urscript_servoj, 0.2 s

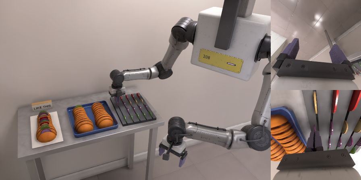R joints -22 22 35 104 30 -95 92, 222 -546 64, 1 0 -100, -88 47 -1, 2. L joints 36 10 -62 87 36 -97 60, 450 -3 106, 0 0 -100, 0 -100 0, 94. Torso joints 561. Camera 1164 311 917, -68 -51 -52, -62 78 4
servoj([-0.3857, 0.3762, 0.6171, 1.8096, 0.5225, -1.6623, 1.6047]) # right
rq_move(249) # right
servoj([0.6248, 0.1679, -1.0746, 1.5256, 0.6232, -1.6941, 1.0461]) # left
rq_move(0) # left
set_torso([0.561])

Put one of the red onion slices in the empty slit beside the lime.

servoj([-0.3324, 0.4977, 0.5468, 1.7213, 0.5925, -1.6462, 1.4102]) # right
rq_move(243) # right
servoj([0.6262, 0.1659, -1.0745, 1.5229, 0.6231, -1.6935, 1.0455]) # left
